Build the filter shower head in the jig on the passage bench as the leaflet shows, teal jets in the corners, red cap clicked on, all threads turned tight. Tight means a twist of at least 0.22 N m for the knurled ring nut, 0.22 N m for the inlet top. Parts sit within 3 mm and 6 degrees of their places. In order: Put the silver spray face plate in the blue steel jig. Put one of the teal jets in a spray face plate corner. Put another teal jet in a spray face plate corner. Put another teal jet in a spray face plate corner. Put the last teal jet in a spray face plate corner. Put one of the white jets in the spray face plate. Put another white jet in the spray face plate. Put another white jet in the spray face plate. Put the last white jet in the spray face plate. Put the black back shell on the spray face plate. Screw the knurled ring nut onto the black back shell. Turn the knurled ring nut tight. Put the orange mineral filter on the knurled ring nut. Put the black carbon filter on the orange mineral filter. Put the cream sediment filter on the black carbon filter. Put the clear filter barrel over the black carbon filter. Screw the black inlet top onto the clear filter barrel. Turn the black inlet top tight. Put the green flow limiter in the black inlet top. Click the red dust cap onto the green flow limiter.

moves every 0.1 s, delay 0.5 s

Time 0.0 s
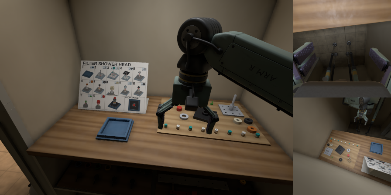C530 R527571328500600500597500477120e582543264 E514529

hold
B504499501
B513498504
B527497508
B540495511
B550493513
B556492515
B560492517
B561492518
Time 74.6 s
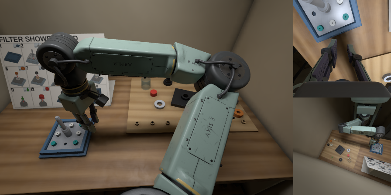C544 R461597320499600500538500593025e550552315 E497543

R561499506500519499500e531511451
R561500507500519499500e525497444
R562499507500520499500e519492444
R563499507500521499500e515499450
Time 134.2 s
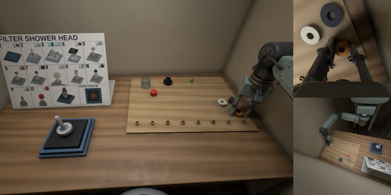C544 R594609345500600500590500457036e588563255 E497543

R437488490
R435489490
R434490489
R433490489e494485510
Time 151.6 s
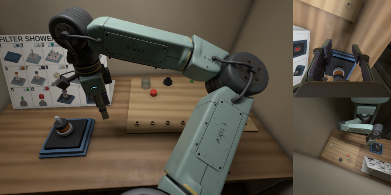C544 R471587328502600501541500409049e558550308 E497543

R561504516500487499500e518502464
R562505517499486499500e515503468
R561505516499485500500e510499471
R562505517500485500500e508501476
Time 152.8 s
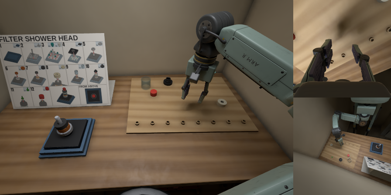C544 R551593350500600500587500450049e583553268 E497543

R515522506501497499500
R505516503
R500508501
R499503501
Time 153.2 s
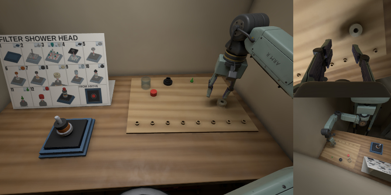C544 R577596357499600499595501469049e584558270 E497543

hold
hold
hold
R500506500
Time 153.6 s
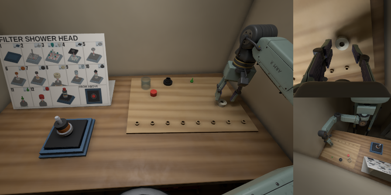C544 R583603359499600500596501473049e585561271 E497543

R500512500
R500515500
R500514500
R500508500
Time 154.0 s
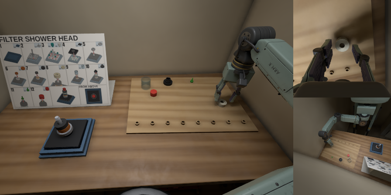C544 R583604359500600500596500473049e585562271 E497543

hold
hold
R500500500500500500484
hold
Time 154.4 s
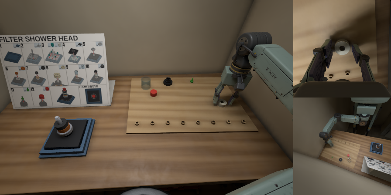C544 R583610359500600500596500473049e586564270 E497543

hold
hold
hold
hold
R500499500
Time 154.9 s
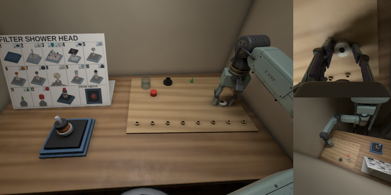C544 R583610359500600500596500473045e586565270 E497543

R500494500
R499488499
R492480498
R482475496
R465478491
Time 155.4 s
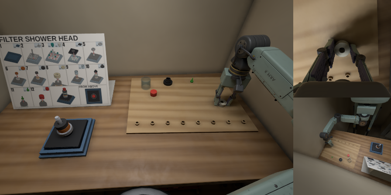C544 R583610359500600500596500473036e586565270 E497543

R450484486
R441488484
R439489484
R440490484
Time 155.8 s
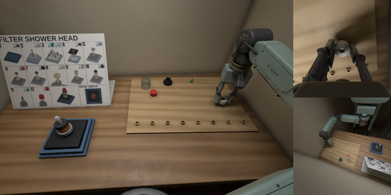C544 R579603358500600500596500473036e585561270 E497543

R438490484
R439490484
R439490484e489483514
R439490484
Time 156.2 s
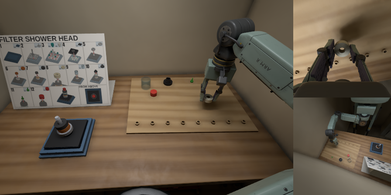C544 R556597352501600501596499473036e584556268 E497543

R438490484
R439490484
R438490484
R439490484e478492535
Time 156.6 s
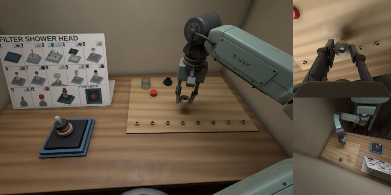C544 R530592344501600501596499473036e581550272 E497543

R439490484e475496539
R440491485e471499543
R439490484e465496542
R439490484e460497542
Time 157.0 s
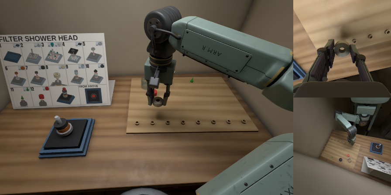C544 R503587337501600500596499473036e573542282 E497543

R439490484e455495539
R438490484e449498539
R440490484e446502537
R441490485e444501531
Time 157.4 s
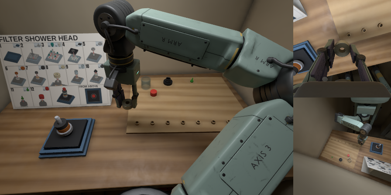C544 R477583330500600500596500473036e560540299 E497543

R443492485e445493521
R456499488e458497514
R469505492e469510515
R485509497e484514511
